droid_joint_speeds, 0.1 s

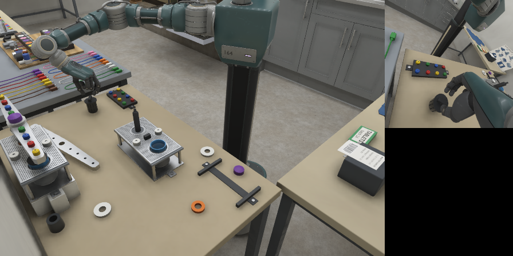R joints 93 82 -101 69 121 -108 -131, 368 -513 893, 0 0 -100, -50 87 1, 28, tips 15 25 124, 24 68 125, 6 68 125, -10 40 67, -21 39 60. Torso joints 629. Base. Camera 1111 269 1458, -73 -32 -60, -40 92 -1

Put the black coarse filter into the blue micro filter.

[-0.16, -0.09, -0.05, -0.07, 0.01, 0.13, -0.16, 0.71, 0.000, 0.000, 0.000, 0.000, 0.000, 0.000, 0.000, 0.000, 0.000, 0.000, 0.000, 0.000, 0.000, 0.000, 0.000, 0.000, 0.000, 0.000, 0.00]
